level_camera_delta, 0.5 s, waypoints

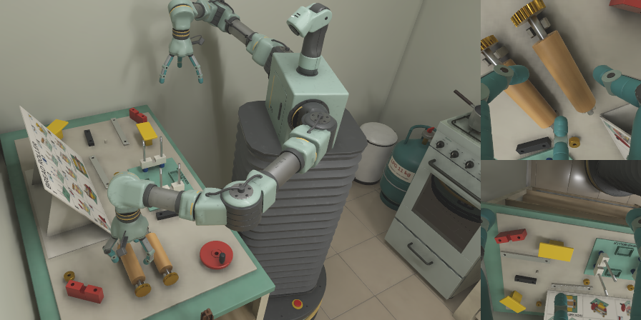R -154 747 1400, 0 100 0, 17 0 -99, 142, tips 0 -82 147, 71 41 147, -71 41 147. L -207 930 710, 0 100 1, -87 1 -50, 78, tips 0 47 147, 41 -23 147, -40 -23 147. Base. Camera 1847, 6 63 77, 100 -9 0

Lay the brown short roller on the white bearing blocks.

R500500501 L500557506499499500501t500501500i500500500m500499500 B500500500
